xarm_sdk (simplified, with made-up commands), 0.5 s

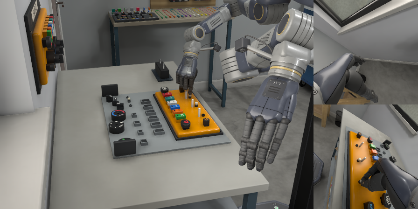R 377 -240 59, 1 0 -100, 50 87 1, 0, tips 14 38 125, 18 49 125, 6 44 71, -10 40 63, -21 39 57. L 470 506 282, 0 0 -100, -73 -68 0, 96, tips 15 12 123, 21 -106 124, 4 -106 125, -13 -107 122, -28 -104 102. Base. Camera 785 1051 673, -18 -88 -45, -98 21 -1
right.set_servo_cartesian([376.9, -239.5, 59.1, 179.6, 0.3, 149.9])
right.set_gripper_position(0)
right.move_thumb(13.6, 38.5, 125.4)
right.move_index(17.9, 48.5, 124.8)
right.move_middle(6.1, 43.8, 71.0)
right.move_ring(-10.3, 40.2, 63.2)
right.move_little(-21.4, 39.2, 57.0)
left.set_servo_cartesian([470.5, 506.0, 282.0, -180.0, 0.0, -47.2])
left.set_gripper_position(850)
left.move_thumb(15.1, 12.0, 123.1)
left.move_index(21.1, -105.7, 124.2)
left.move_middle(4.0, -106.2, 125.3)
left.move_ring(-12.5, -106.9, 121.5)
left.move_little(-28.1, -104.4, 102.2)
base.move(0.0, 0.0, 0.0)

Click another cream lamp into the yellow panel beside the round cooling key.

right.set_servo_cartesian([376.3, -240.6, 69.2, 179.8, -0.1, 150.1])
right.set_gripper_position(68)
right.move_thumb(14.8, 30.8, 124.4)
right.move_index(15.4, 63.4, 125.6)
right.move_middle(6.1, 43.7, 74.0)
right.move_ring(-10.3, 40.1, 65.7)
right.move_little(-21.0, 39.2, 59.5)
left.set_servo_cartesian([472.6, 505.0, 282.3, -180.0, 0.1, -47.2])
base.move(0.1, 0.1, 0.0)
